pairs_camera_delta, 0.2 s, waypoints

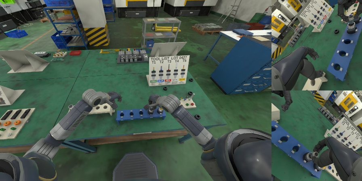R 116 112 642, 0 65 76, -23 -74 63, 17, tips 16 30 124, 24 61 126, 6 64 125, -10 43 56, -22 42 51. L -138 95 650, 1 64 77, -47 68 -56, 46, tips 16 -16 124, 23 -77 125, 6 -77 125, -10 -40 66, -21 -39 59. Base. Camera 740, 0 -64 -77

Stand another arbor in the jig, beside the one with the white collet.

R: position x=+0 y=+0 z=+0 rotation rx=+0.0 ry=+0.6 rz=+0.6 grip=-15 thumb thumb_x=+1 thumb_y=+11 thumb_z=-3 index index_x=-1 index_y=-5 index_z=-2 middle middle_x=+0 middle_y=-5 middle_z=-2 ring ring_x=+0 ring_y=+0 ring_z=+0 little little_x=+1 little_y=+0 little_z=+0 | L: position x=-109 y=-5 z=+6 rotation rx=-0.4 ry=-12.2 rz=-13.4 grip=+1 thumb thumb_x=+0 thumb_y=+0 thumb_z=+0 index index_x=+0 index_y=+0 index_z=+0 middle middle_x=+0 middle_y=+0 middle_z=+0 ring ring_x=+0 ring_y=-1 ring_z=+0 little little_x=+0 little_y=+0 little_z=+0
